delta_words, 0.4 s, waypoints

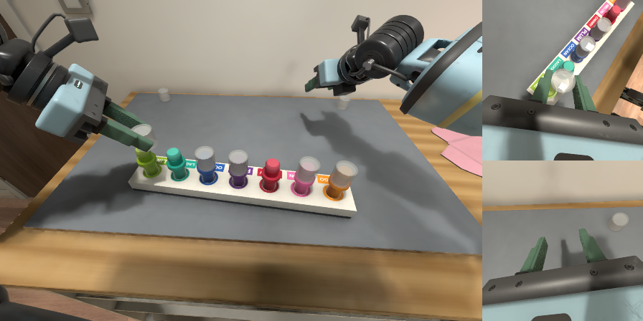R 211 247 514, -14 66 74, 98 0 18, 54. L -168 218 269, 58 79 22, 34 0 -94, 34. Base. Head 10 46. Camera 368, 0 72 69, 100 0 0

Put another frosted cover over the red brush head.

R right 86 down 25 away 53 tipaway 2 cw 13 tipleft 1 L down 8 near 9 cw 2 close 2 B499500500 E500499
